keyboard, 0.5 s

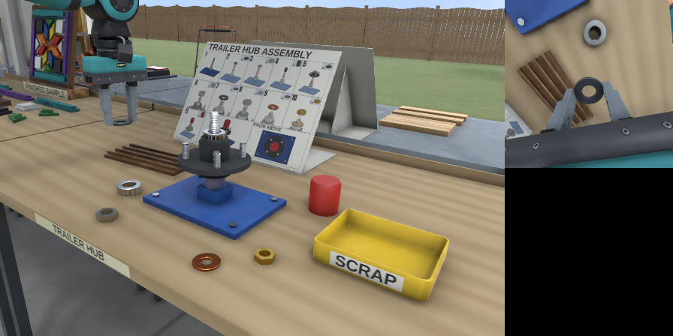R -264 192 772, 0 100 -1, -71 0 -70, 41. Base. Camera 325, 1 36 93, 100 -3 0

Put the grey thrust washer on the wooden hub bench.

> a22 f89 w13 x10
